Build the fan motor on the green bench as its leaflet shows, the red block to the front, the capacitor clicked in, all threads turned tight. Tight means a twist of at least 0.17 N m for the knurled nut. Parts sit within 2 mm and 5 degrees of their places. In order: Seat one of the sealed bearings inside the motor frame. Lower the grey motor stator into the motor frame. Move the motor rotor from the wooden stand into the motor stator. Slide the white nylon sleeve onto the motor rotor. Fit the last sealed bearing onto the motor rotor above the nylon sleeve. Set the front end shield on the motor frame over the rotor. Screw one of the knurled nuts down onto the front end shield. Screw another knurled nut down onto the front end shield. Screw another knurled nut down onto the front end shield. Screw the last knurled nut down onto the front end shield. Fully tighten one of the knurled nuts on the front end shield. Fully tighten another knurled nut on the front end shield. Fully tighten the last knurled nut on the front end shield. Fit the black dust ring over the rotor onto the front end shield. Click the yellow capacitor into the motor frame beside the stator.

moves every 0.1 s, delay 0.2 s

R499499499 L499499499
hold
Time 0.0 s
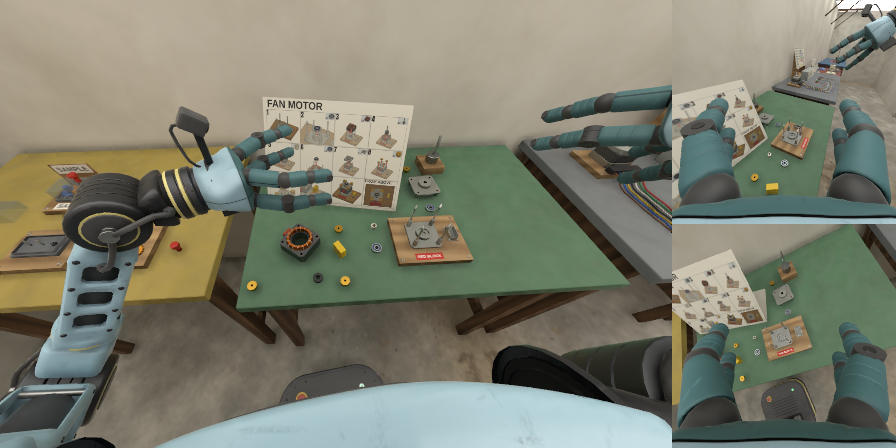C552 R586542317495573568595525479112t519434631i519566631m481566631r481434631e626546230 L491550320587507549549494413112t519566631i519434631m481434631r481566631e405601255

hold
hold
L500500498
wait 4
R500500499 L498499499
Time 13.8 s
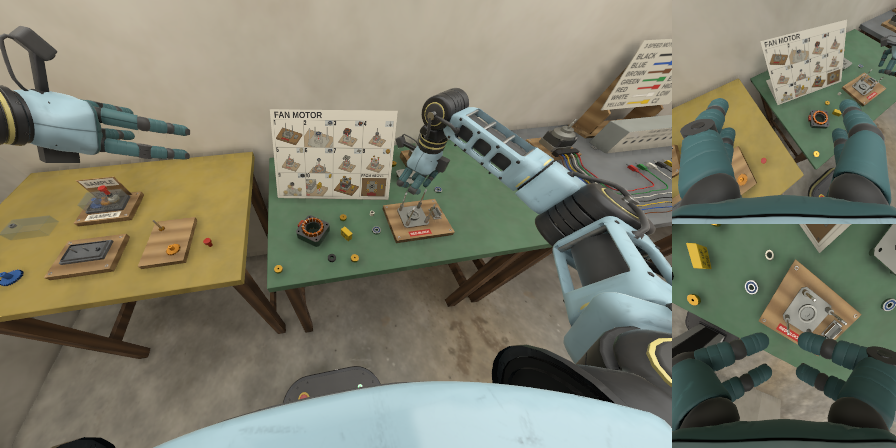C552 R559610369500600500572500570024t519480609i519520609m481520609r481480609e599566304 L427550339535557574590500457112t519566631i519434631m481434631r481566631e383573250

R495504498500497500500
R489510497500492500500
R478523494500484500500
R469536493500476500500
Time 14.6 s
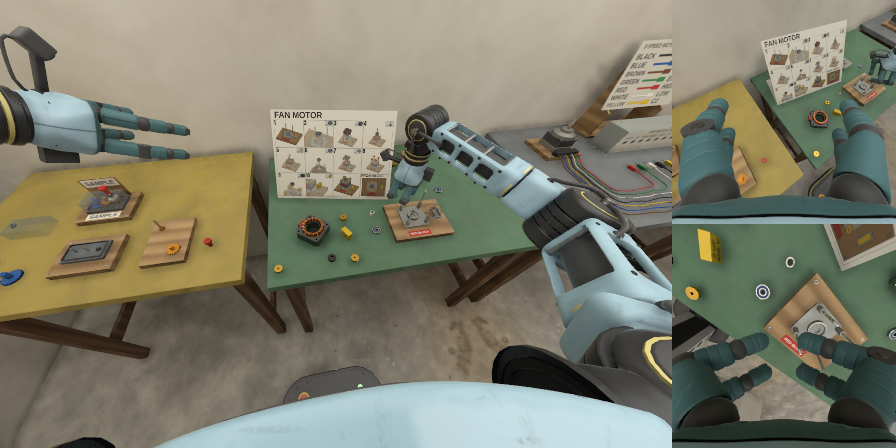C552 R549622367500600499550500586024t519480609i519520609m481520609r481480609e593572306 L427550340535557574590500457112t519566631i519434631m481434631r481566631e383573250

R478550494501472501500
R485536495501480501500
R492521497501488500500
hold
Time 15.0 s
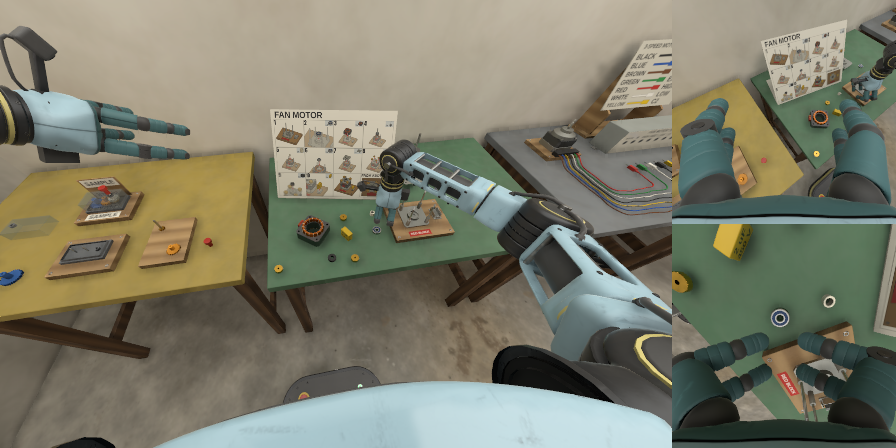C552 R540639366500600499520500598024t519480609i519520609m481520609r481480609e588577307 L427550339535557574590500457112t519566631i519434631m481434631r481566631e384573250

R499504499
hold
hold
hold
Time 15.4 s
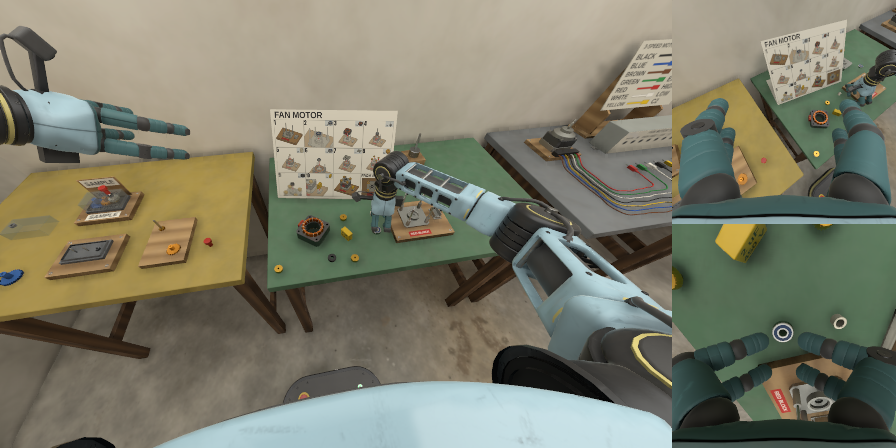C552 R538644365500600500510500600024t519480609i519520609m481520609r481480609e586578307 L427550339535557574590500457112t519566631i519434631m481434631r481566631e384573250

hold
R501506498
R501514498
R500526498499500501500
R500533498
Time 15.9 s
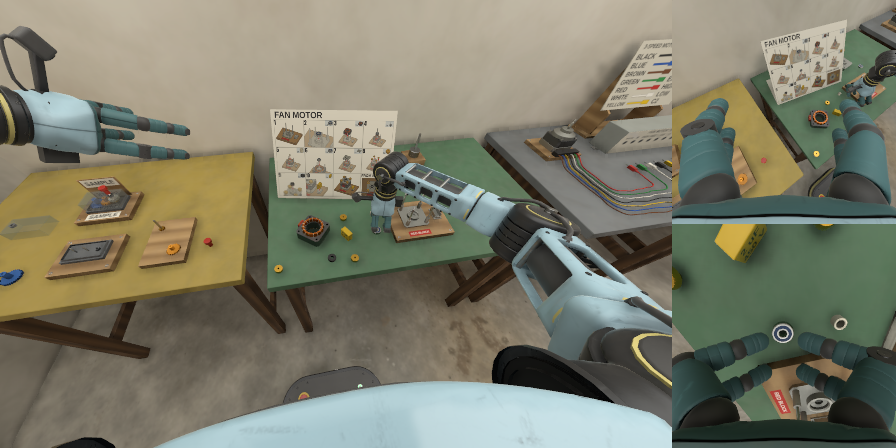C552 R538645365500600500510500600024t519480609i519520609m481520609r481480609e586579306 L427550340535557574590500457112t519566631i519434631m481434631r481566631e384573250

R501531498
R501524498
hold
R501506499
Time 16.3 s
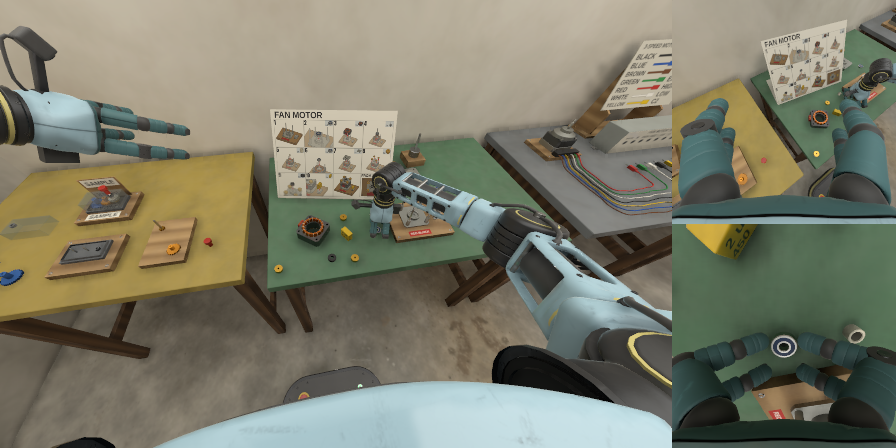C552 R538653365500600499510501600024t519480609i519520609m481520609r481480609e584581306 L427550340535557574590500457112t519566631i519434631m481434631r481566631e383573250

hold
hold
R500500499
hold
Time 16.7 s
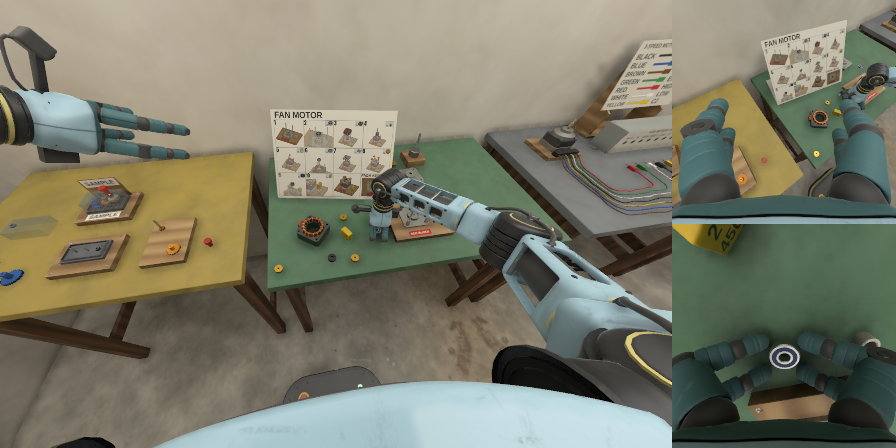C552 R538657365500600499510501600024t519480609i519520609m481520609r481480609e583583306 L427550340535557574590500457112t519566631i519434631m481434631r481566631e383573250

hold
Rt500505500i500495500m500495500r500505500
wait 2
Rt500505500i500495500m500496500r500505500
Rt500505500i500495500m500496500r500505500
Rm500496500
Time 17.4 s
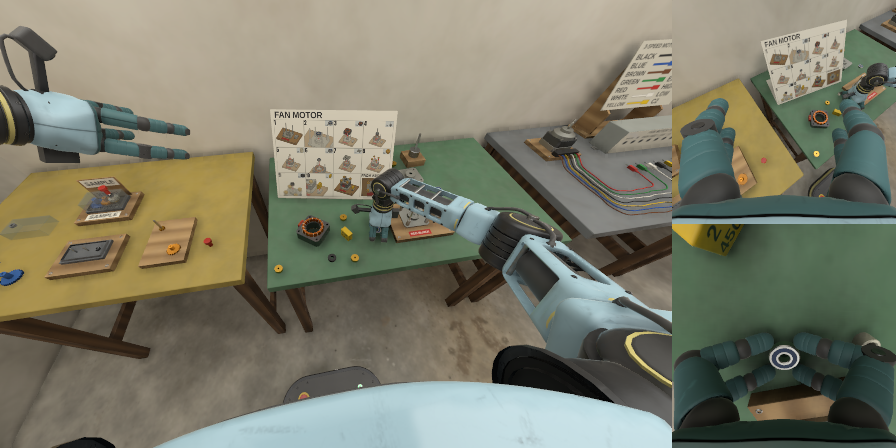C552 R538657365500600499510501600015t519484609i519515609m481515609r481484609e583583306 L427550340535557574590500457112t519566631i519434631m481434631r481566631e384573250

Rt500505500i500496500m500496500r500505500
R501500499t500500501i500500501m500500501r500500501
Rt500501499i500498499m500498499r500502499
R501501499t500502498i500496497m500496497r500504497
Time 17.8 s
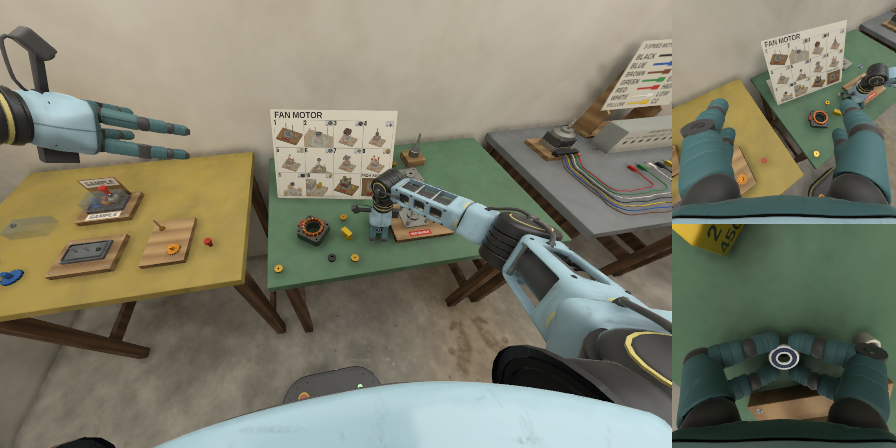C552 R538657365500600499510501600006t519489609i519511609m481512609r481488609e583583306 L427550340535557574590500457112t519566631i519434631m481434631r481566631e383573250

Rt500503497i500494496m500494496r500505496
Rr500505496
Rt500503498i500495497m500495497r500505497
hold
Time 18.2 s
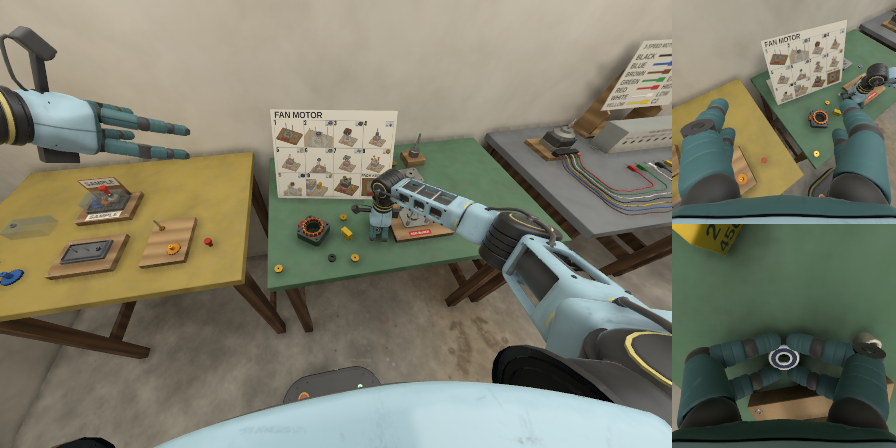C552 R538657365500600499510501600003t519490608i519510608m481510608r481490608e583583306 L427550340535557574590500457112t519566631i519434631m481434631r481566631e384573250

hold
R500500499t500503499
hold
R500501499m500496498
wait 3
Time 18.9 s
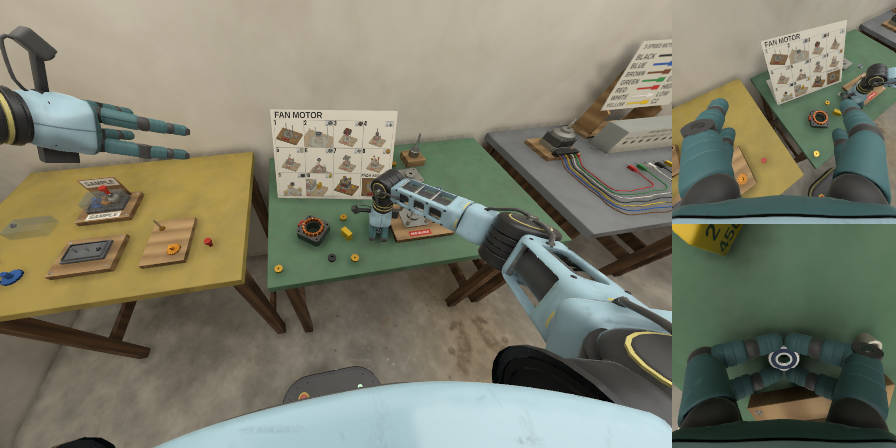C552 R538657365500600499510501600001t519492607i519508607m481509607r481491607e583583306 L427550340535557574590500457112t519566631i519434631m481434631r481566631e384573250

R501500499
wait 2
R501497499
R501492499500501500500
R503479500500503500500
R506465501500506500500
R512449503501510500500
R518438506501515500500
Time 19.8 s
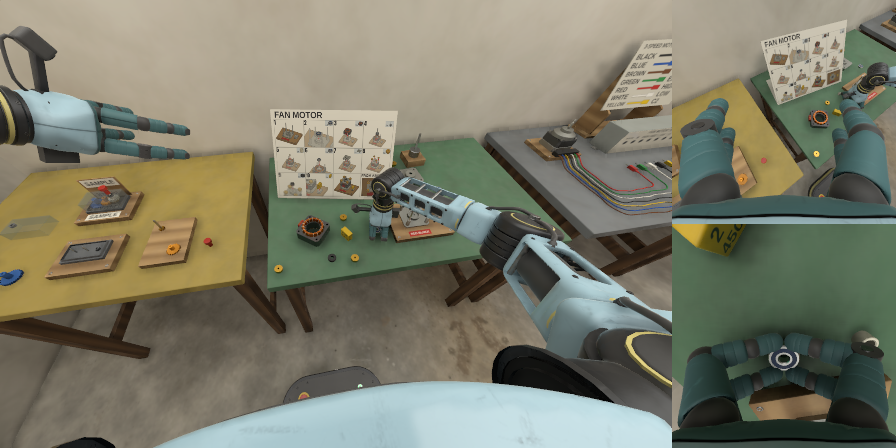C552 R538654365500600499511501599001t519492607i519509607m481509607r481491607e585581306 L427550339535557574590500457112t519566631i519434631m481434631r481566631e384573250

R527433509500518500500
R535433512500520500500
R545440516500520500500
R553452518500521499500
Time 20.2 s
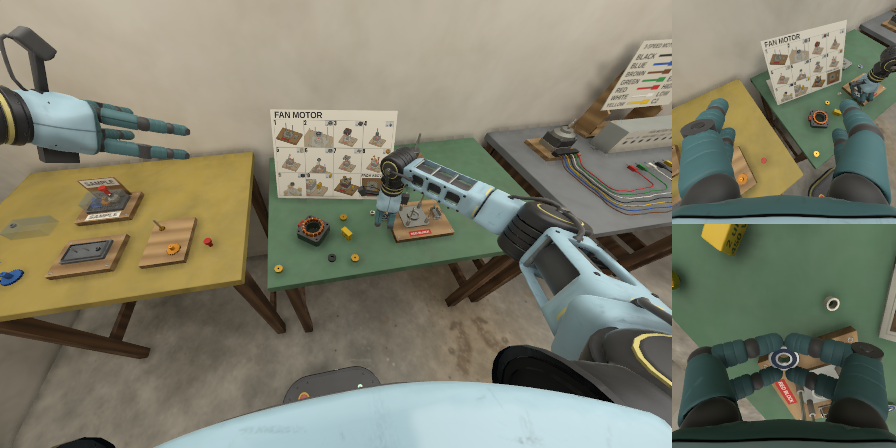C552 R542639366499600500524500597001t519492607i519509607m481509607r481491608e590576306 L427550339535557574590500457112t519566631i519434631m481434631r481566631e383573250

R556474519499520499500
R555495519499519499500
R545514516500515500500
R534523511501512500500
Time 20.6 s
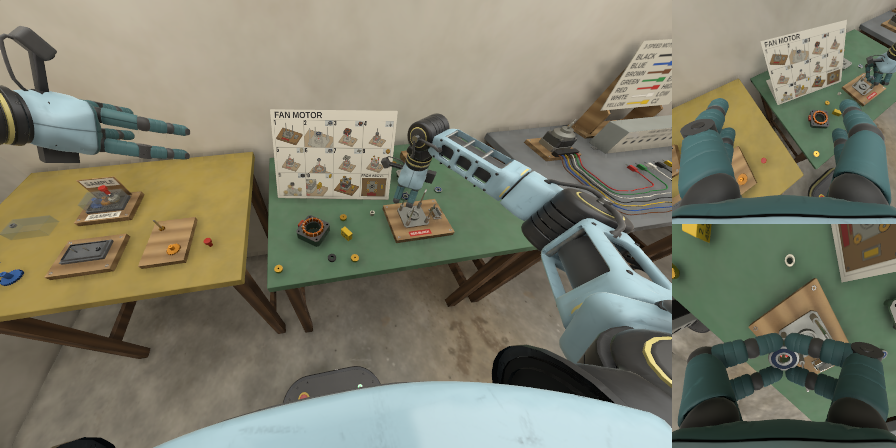C552 R559623373500600500547500588001t519492607i519509607m481509607r481491608e596569305 L427550340535557574590500457112t519566631i519434631m481434631r481566631e383573250

R520523506
R510517503501504499500
R504510500
hold
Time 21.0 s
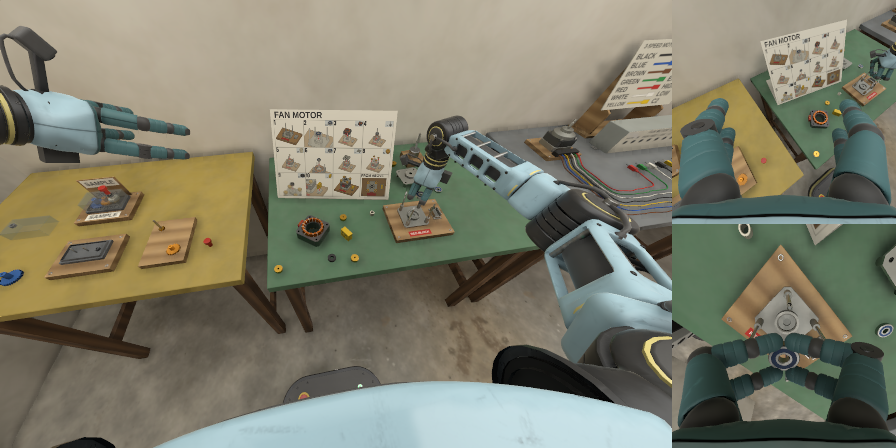C552 R569628377499600500557500582001t519492607i519509607m481509607r481491608e597570305 L427550339535557574590500457112t519566631i519434631m481434631r481566631e383573250

hold
hold
hold
hold
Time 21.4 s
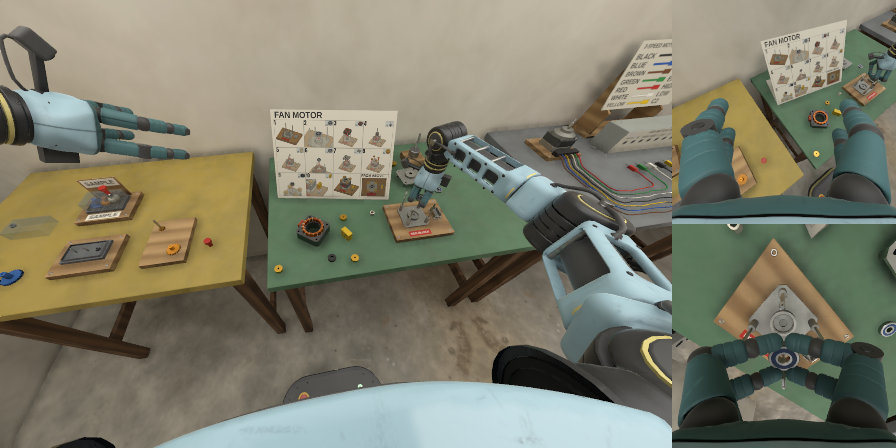C552 R570631377500600500558500581001t519492607i519509607m481509607r481491608e596570305 L427550339535557574590500457112t519566631i519434631m481434631r481566631e383573250

hold
R500502499
R500505499
R500512498
R500519498
R499527498
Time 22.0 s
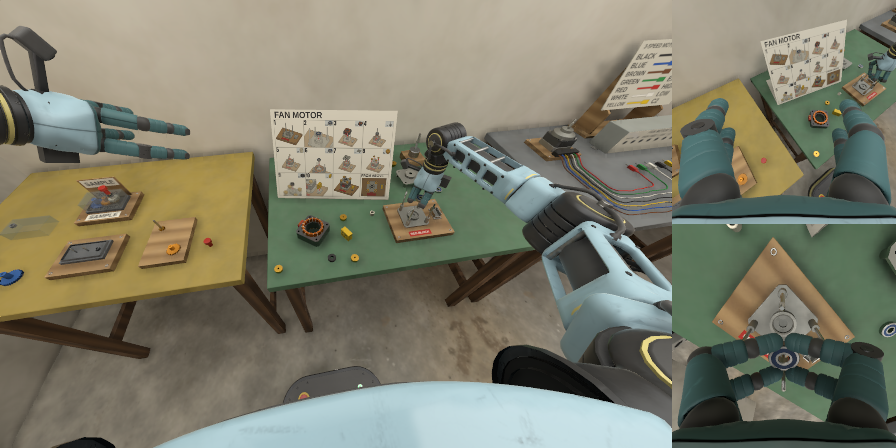C552 R570632377500600500558499581001t519492607i519509607m481509607r481491608e596571305 L427550339535557574590500457112t519566631i519434631m481434631r481566631e383573250

R499531498
R500531499
R500528499
R500523499
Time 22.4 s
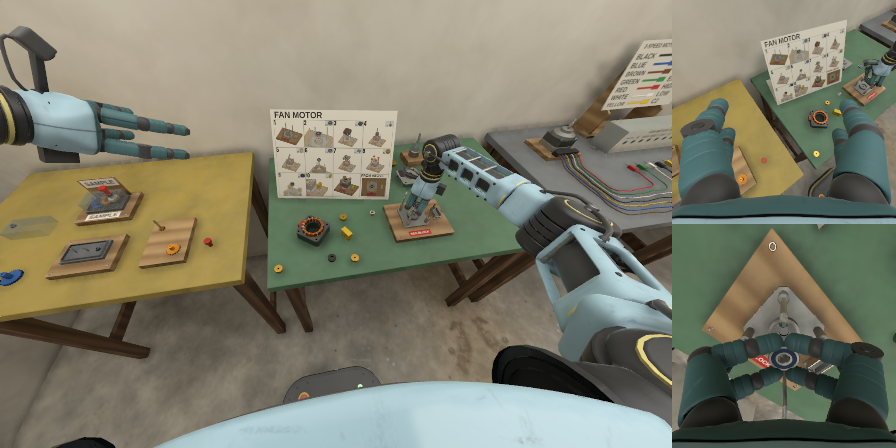C552 R570640377500600500558500581001t519492607i519509607m481509607r481491608e595573305 L427550339535557574590500457112t519566631i519434631m481434631r481566631e383573250

R500518498
R500511498
R500507498
R500504499
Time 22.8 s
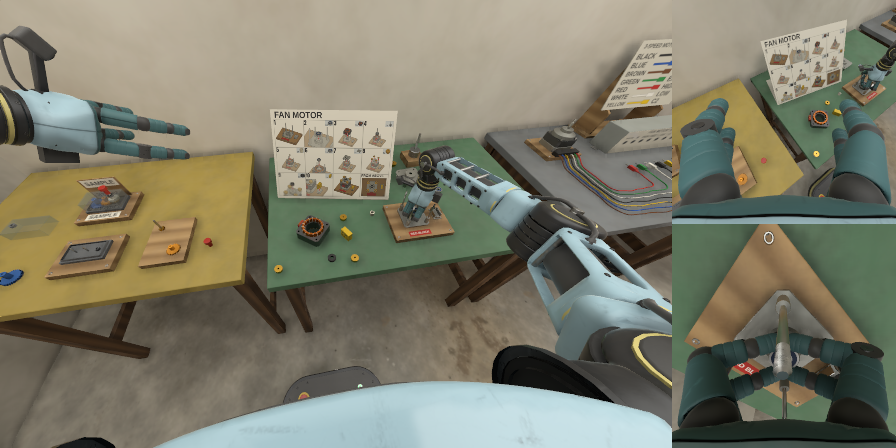C552 R570647377500600500558500581001t519492607i519509607m481509607r481491608e592576305 L427550339535557574590500457112t519566631i519434631m481434631r481566631e383573250

hold
hold
hold
hold
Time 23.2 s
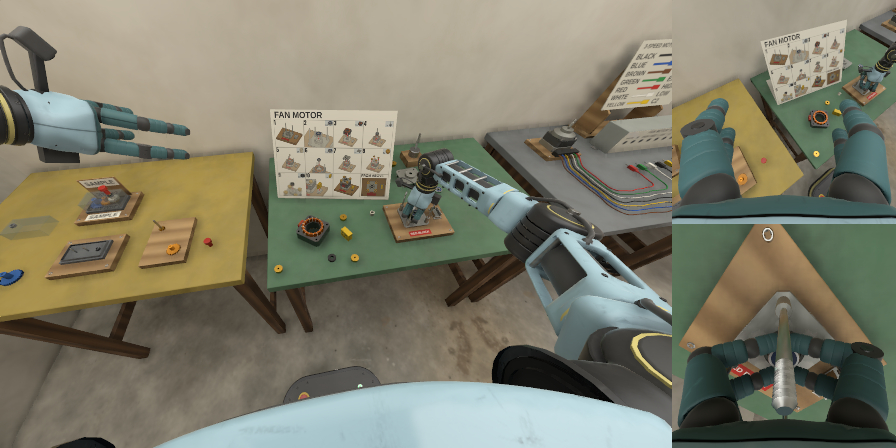C552 R570649377500600500558499582001t519492607i519509607m481509607r481491608e592577305 L427550339535557574590500457112t519566631i519434631m481434631r481566631e383573250

Rt500502499i500496498r500504498
Rt500498501i500500499m500500499r500500499
Rt500495501i500505501m500504501r500496501
Rt500494502i500506502m500506502r500494502
Rt500494502i500506502m500506502r500494502
Rt500495501i500505501m500504501r500495501
Rt500496501i500504501r500496501
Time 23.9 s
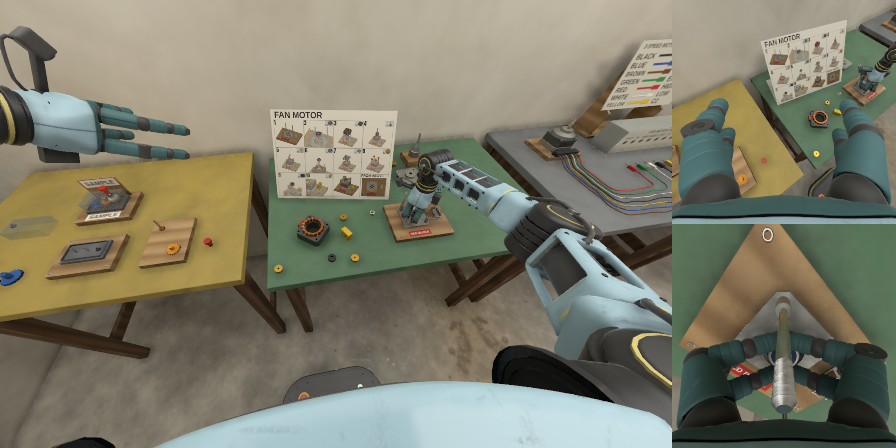C552 R570649377500600501558499581007t519488608i519512608m481512608r481488608e592577305 L427550340535557574590500457112t519566631i519434631m481434631r481566631e383573250

Rt500497501i500503501r500497501
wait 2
Rt500501500i500498499m500498499r500502499
Rt500503498i500494497m500494497r500505497
Rt500506497i500491495m500491495r500509495
Rt500500501i500501501m500501501r500500501
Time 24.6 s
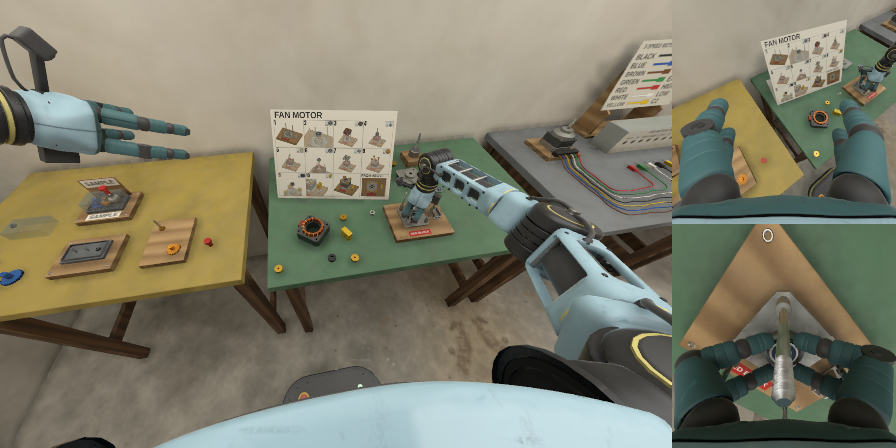C552 R570649377500600500558499582014t519485608i519515608m481514608r481485608e592577305 L427550340535557574590500457112t519566631i519434631m481434631r481566631e383573250

Ri500503502
Ri500505503
hold
R500496499m500502501r500498501
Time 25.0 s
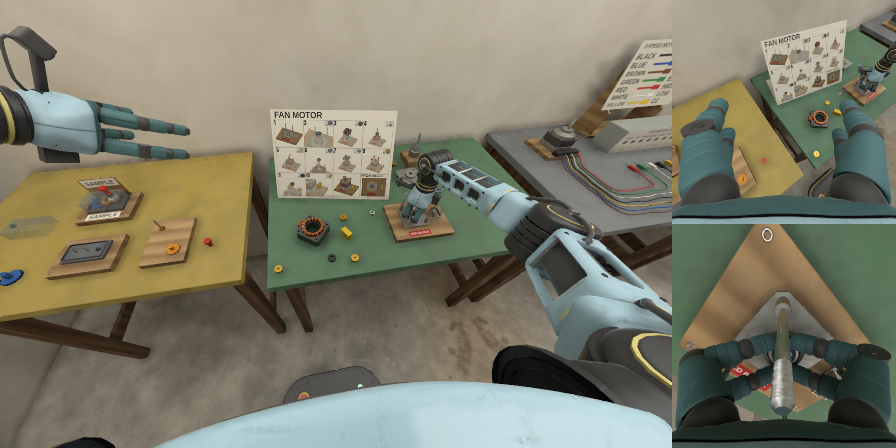C552 R570649377500600501558499581011t519486608i519513608m481513608r481487608e592577305 L427550339535557574590500457112t519566631i519434631m481434631r481566631e383573250

R500489499r500498501
R500474499t500498501
R500456498t500499500
R496440497502503500500t500489501i500511501m500511501r500489501
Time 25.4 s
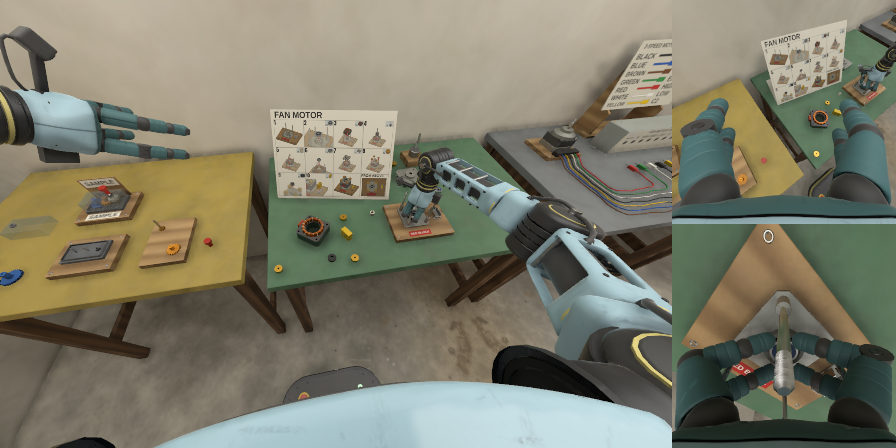C552 R570646377500600500558499582014t519485609i519515609m481515609r481485609e593576305 L427550340535557574590500457112t519566631i519434631m481434631r481566631e383573250

R488430496505508498500t500479510i500524512m500523512r500477512
R476428493510515496500t500472520i500532522m500532522r500468522
R461432489514523495500t500462519i500540519m500540519r500461519
R446441485519528495500t500473512i500528512m500528512r500473512e497492505
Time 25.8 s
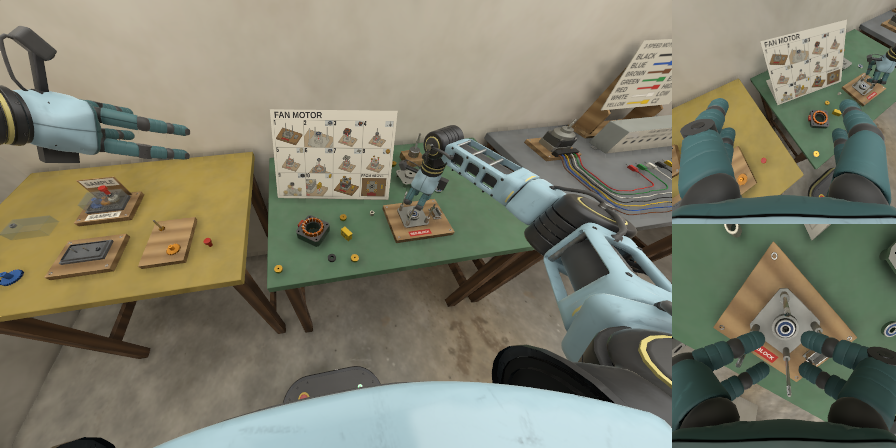C552 R567627376502600505563495577051t519466620i519533620m481533620r481467620e598569304 L427550339535557574590500457112t519566631i519434631m481434631r481566631e383573250

R433451483523532495500i500520503m500519503r500480503e485499510
R424462481525534497500t500493500
R419472480527534499500i500504500
R416481479528533501500m500502500e450504523
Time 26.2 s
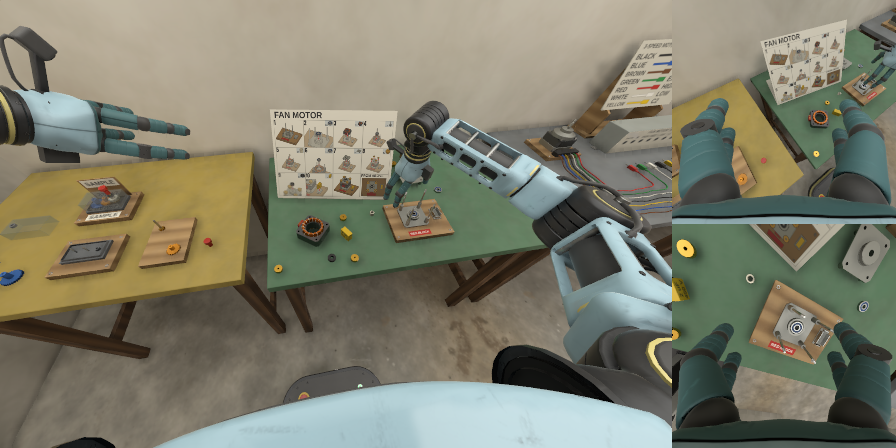C552 R549610372513596525583476551108t519438631i519563631m481562631r481437631e596568306 L427550340535557574590500457112t519566631i519434631m481434631r481566631e383573250

R414490479527532503500e442494525
R414498479525532506500e434485525
R415506479521531510500e431479521
R418516480518530513500e427484514
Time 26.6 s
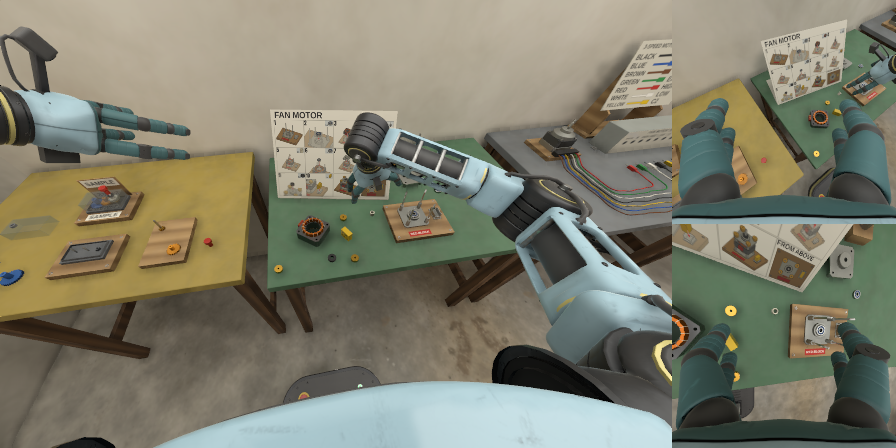C552 R526606367523588542593468516112t519436631i519564631m481564631r481436631e585569311 L427550340535557574590500457112t519566631i519434631m481434631r481566631e383573250

R421525481514530516500e427494505
R428533483512529517500e427502498
R436540484510527517500
R449539487508523515500
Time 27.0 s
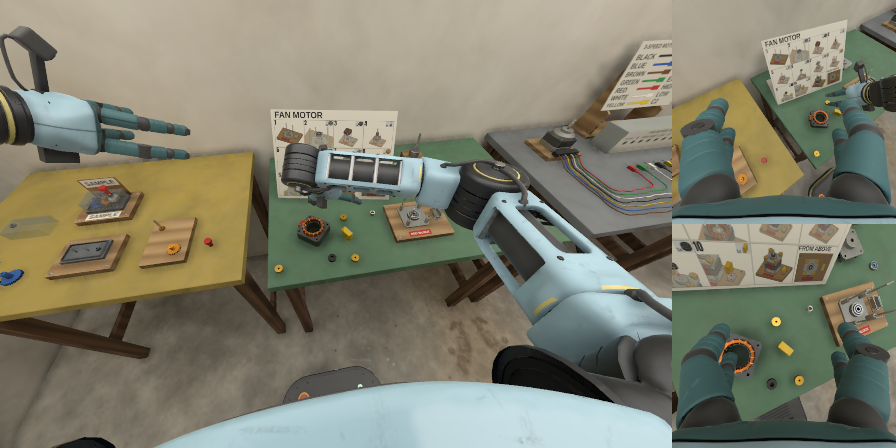C552 R500611362528582550596480479112t519436631i519564631m481564631r481436631e563564317 L427550339535557574590500457112t519566631i519434631m481434631r481566631e384573250

R464534490506517512500
R478524493504511508500
hold
hold
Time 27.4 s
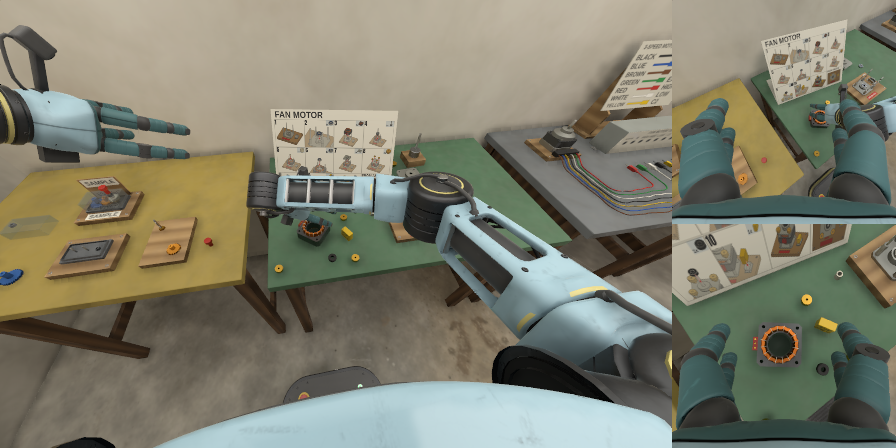C552 R484622358528582550589496455112t519436631i519564631m481564631r481435631e544567313 L427550339535557574590500457112t519566631i519434631m481434631r481566631e384573250

R500502499
R501501499500500501500
hold
hold
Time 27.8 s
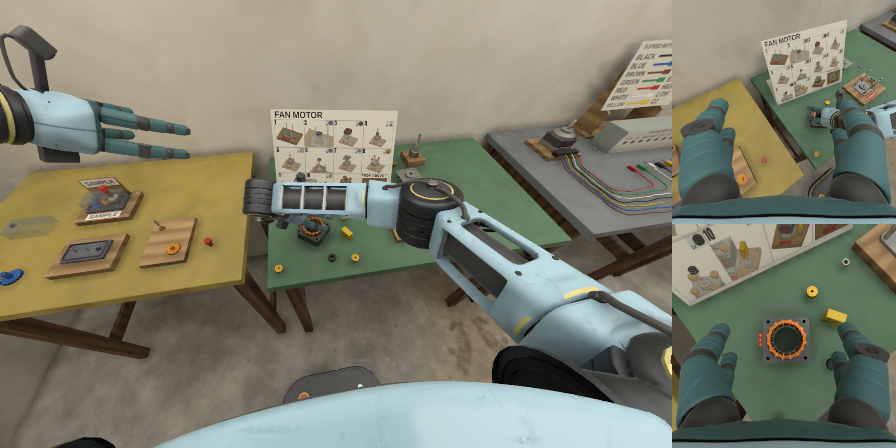C552 R482625358528582550588499452112t519436631i519564631m481564631r481435631e541569312 L427550340535557574590500457112t519566631i519434631m481434631r481566631e384573250

hold
hold
hold
R502499499
hold
hold
R502500500
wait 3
R503505500
R504512501
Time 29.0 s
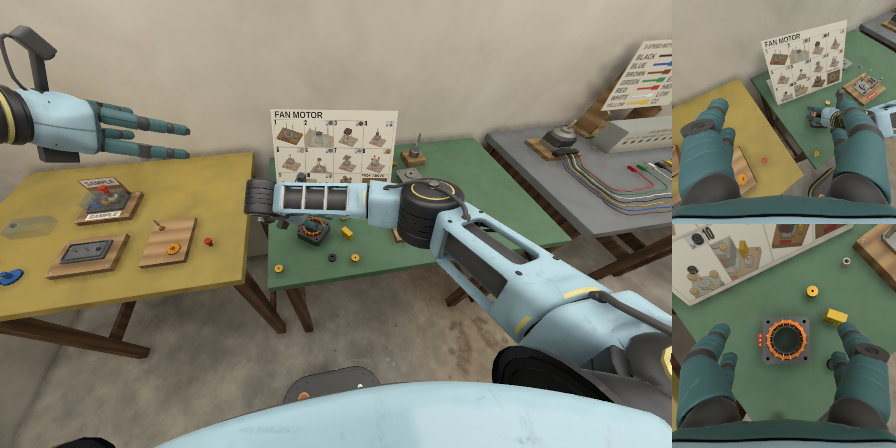C552 R483625358527582550588500452112t519436631i519564631m481564631r481435631e541569312 L427550340535557574590500457112t519566631i519434631m481434631r481566631e384573250

R505524503
R506534505501499500500
R506539505
R505539504
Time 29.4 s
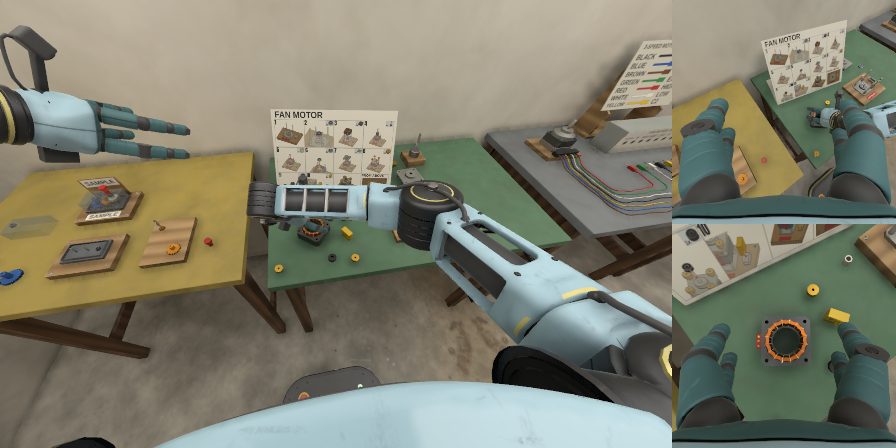C552 R483630359528582550588500452112t519436631i519564631m481564631r481435631e541572311 L427550340535557574590500457112t519566631i519434631m481434631r481566631e384573250

R504535502
R503531500
R502524499
R501517499
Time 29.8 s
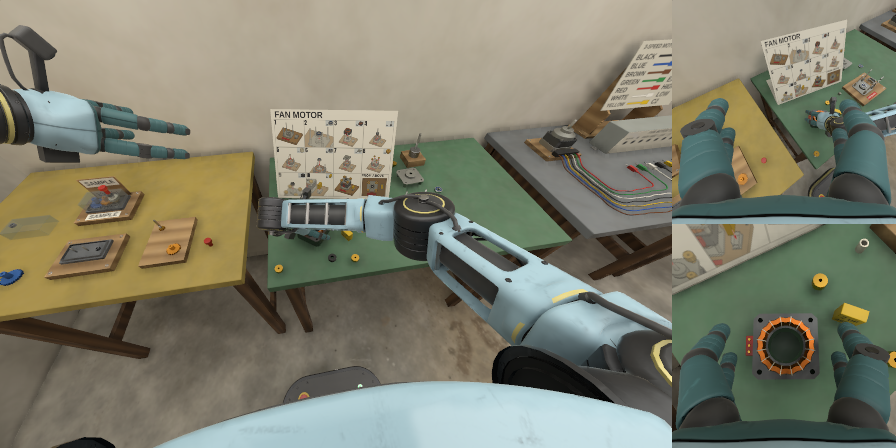C552 R484640360527582551588500453112t519436631i519564631m481564631r481436631e540575309 L427550340535557574590500457112t519566631i519434631m481434631r481566631e384573250

R501509499
hold
hold
hold
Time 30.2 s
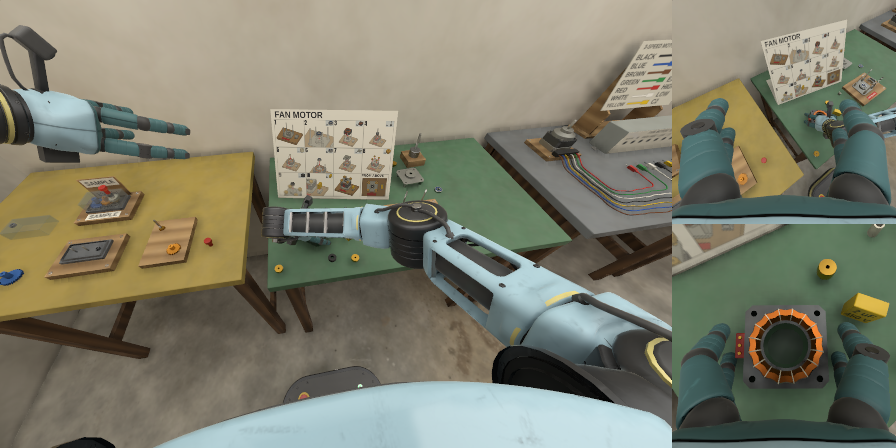C552 R485647360527582551588500453112t519436631i519564631m481564631r481436631e538578308 L427550340535557574590500457112t519566631i519434631m481434631r481566631e384573250

hold
Rt500512500i500488500m500488500r500512500
hold
Rt500512500i500489500m500489500r500511500
Rt500498500i500489499m500490499r500510499
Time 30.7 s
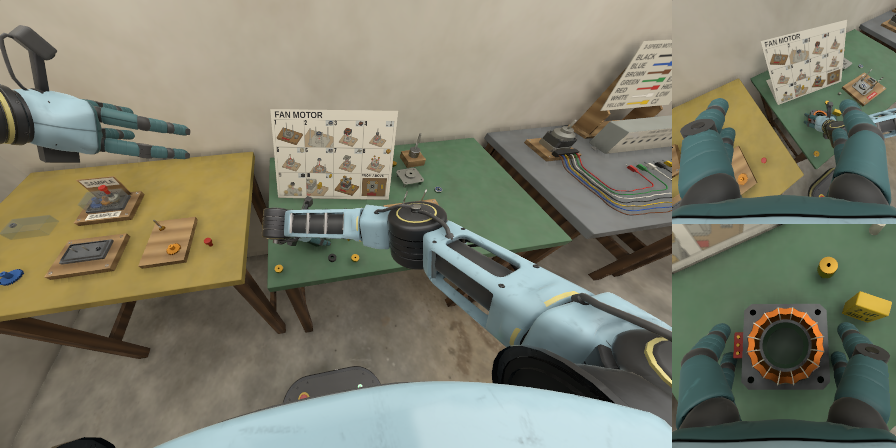C552 R485647360527582551588500453101t519442631i519559632m481560632r481440632e539578308 L427550340535557574590500457112t519566631i519434631m481434631r481566631e384573250

Rt500501500i500499500m500500499r500501500
R502499499t500516501i500479501m500480501r500520501
Rt500532499i500458496m500459497r500543497
Rt500541496i500443487m500443488r500558488
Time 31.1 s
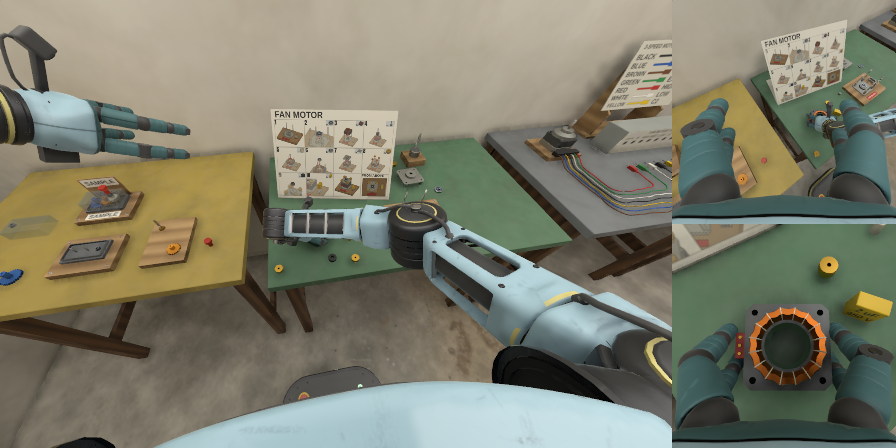C552 R485648360527582551588500453092t519444631i519552631m481552631r481446631e539578308 L427550339535557574590500457112t519566631i519434631m481434631r481566631e384573250

R501499499i500443486r500548489
Rr500546489
hold
hold
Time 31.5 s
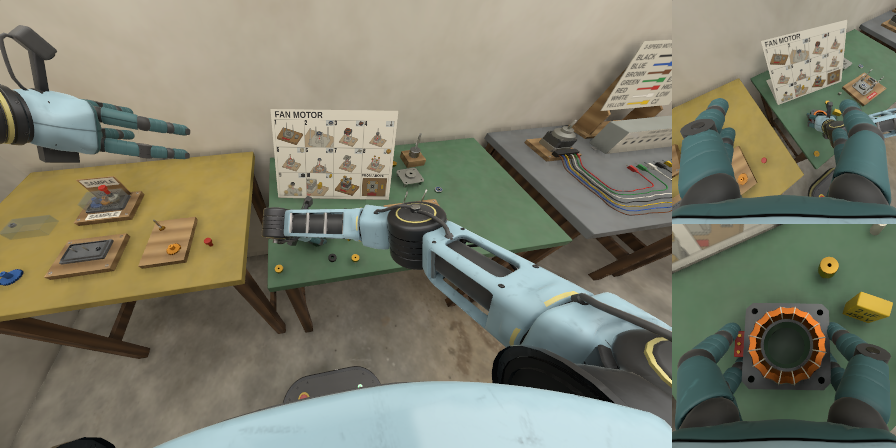C552 R485648360527582551588500453087t519447631i519550632m481549632r481455632e539578307 L427550339535557574590500457112t519566631i519434631m481434631r481566631e384573250

R502496498
R502492498500499501500
R502485498499497501500
R501477498498494500500
R500473495495490500500
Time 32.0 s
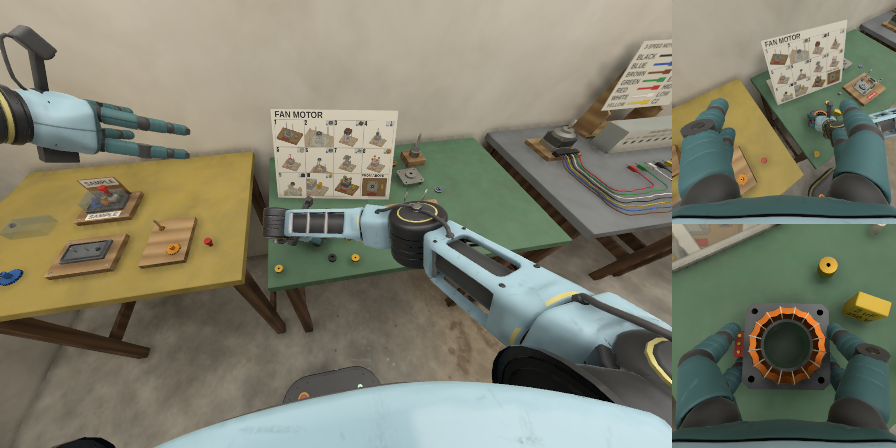C552 R485647360527582550588500453087t519447631i519550632m481549632r481455632e539578307 L427550339535557574590500457112t519566631i519434631m481434631r481566631e384573250

R500470493493485499500
R501471491491481499500
R502472491491479499500
R502474490491478500500
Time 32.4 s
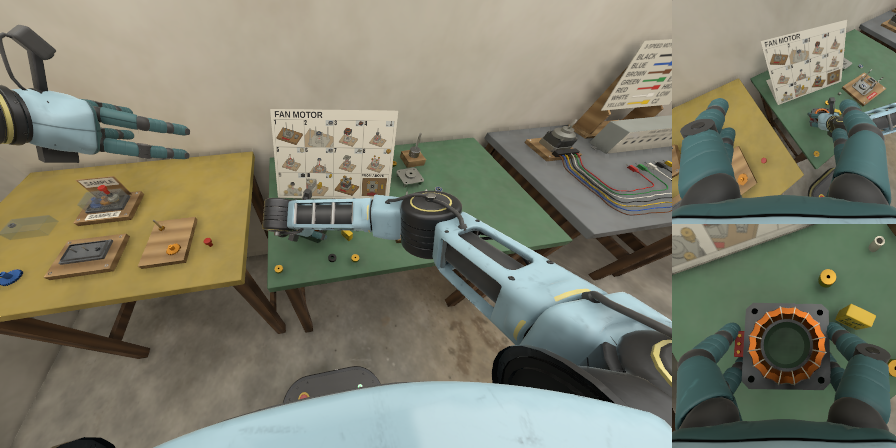C552 R485640359521585549593497464087t519447631i519550632m481549632r481455632e544575310 L427550339535557574590500457112t519566631i519434631m481434631r481566631e384573250

R501475490491477500500
R501476488492477500500
R501476488492476500500
R501477487493476501500
